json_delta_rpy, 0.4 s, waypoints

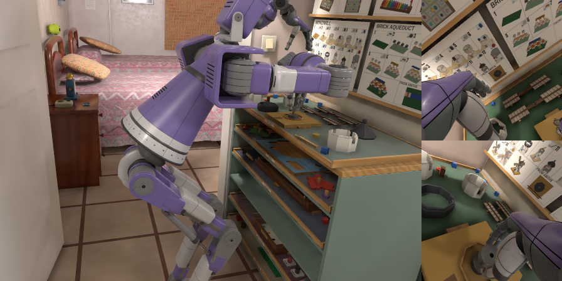R 486 129 878, 3 -1 -100, 87 50 2, 34, tips 15 21 124, 24 70 125, 6 71 125, -10 42 56. L 544 250 1114, 0 0 -100, -100 0 0, 96, tips 15 12 123, 21 -106 124, 4 -106 125, -13 -107 122. Base. Camera -306 -1131 1235, 30 89 -35, 95 -30 5

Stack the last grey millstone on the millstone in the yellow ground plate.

{"right": {"position": {"x": 0.1, "y": -0.1, "z": -17.7}, "rotation": {"roll": 2.2, "pitch": 1.6, "yaw": 0.0}, "grip": 0.20, "thumb": {"thumb_x": 0.8, "thumb_y": 16.0, "thumb_z": -3.7}, "index": {"index_x": -0.9, "index_y": -6.5, "index_z": -0.8}, "middle": {"middle_x": -0.1, "middle_y": -8.5, "middle_z": -2.7}, "ring": {"ring_x": 0.0, "ring_y": 0.0, "ring_z": -0.1}}, "left": {"position": {"x": 0.0, "y": -0.1, "z": 0.1}}}
